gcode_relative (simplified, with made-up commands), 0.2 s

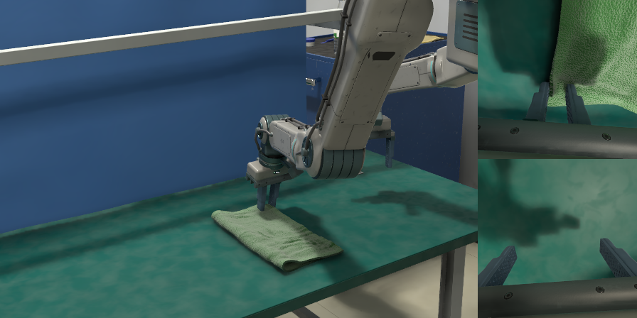R 692 64 90, 0 0 -100, 0 100 0, 110. L 677 326 20, 23 9 -97, -34 94 0, 22. Camera -845 649 671, 93 -16 -32, -18 -98 -4

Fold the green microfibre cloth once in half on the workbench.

T2 G91 G1 X-1.8 Y4.5 Z0.3 A-0.1 B0.2 C0.0 S10.6
